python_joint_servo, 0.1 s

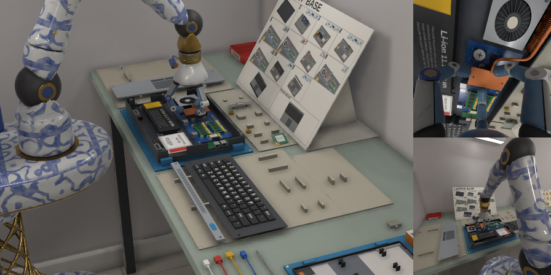R joints -17 21 -18 115 9 46 10, 460 13 21, -1 0 -100, 96 -27 -1, 43, tips 0 -30 133, 27 14 134, -25 14 133. Torso joints 448. Base. Camera -64 -1623 832, 29 84 -46, 94 -34 -3
arm.servo_j([-0.301, 0.362, -0.314, 2.015, 0.151, 0.796, 0.168])
arm.gripper.move(0.043)
arm.move_thumb(0.000, -0.030, 0.133)
arm.move_index(0.027, 0.014, 0.134)
arm.move_middle(-0.025, 0.014, 0.133)
torso.move(0.448)
base.move(0.000, 0.000, 0.000)

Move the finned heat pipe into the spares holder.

arm.servo_j([-0.294, 0.325, -0.326, 1.981, 0.132, 0.865, 0.167])
arm.gripper.move(0.028)
arm.move_thumb(0.000, -0.024, 0.131)
arm.move_index(0.019, 0.012, 0.131)
arm.move_middle(-0.015, 0.008, 0.127)
